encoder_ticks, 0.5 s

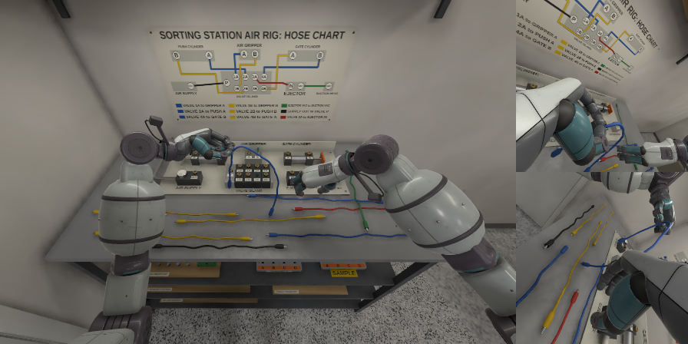R joints 31 44 -23 121 67 -76 -51, 572 -183 126, 36 -5 -93, 8 100 -2, 45, tips 21 26 153, 34 91 155, 9 91 154. L joints 26 13 3 116 68 -84 48, 604 76 263, -19 -92 -33, -98 14 17, 0, tips 24 -47 134, 28 -65 136, 9 -56 78. Torso joints 560. Base. Head 0 45. Camera 121 0 663, 71 0 -71, 0 -100 0
2400,2551,1785,3421,2806,1187,1472,45,21,26,153,34,91,155,9,91,154,2349,2191,2082,3367,2821,1093,2591,0,24,-47,134,28,-65,136,9,-56,78,560,0,0,2048,2047,2559

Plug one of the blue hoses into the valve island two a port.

2289,2536,1839,3468,2885,1261,1525,45,22,26,153,34,91,155,9,91,154,2348,2191,2082,3366,2821,1093,2591,0,28,-70,120,33,-43,120,9,-55,79,560,0,0,2048,2048,2559
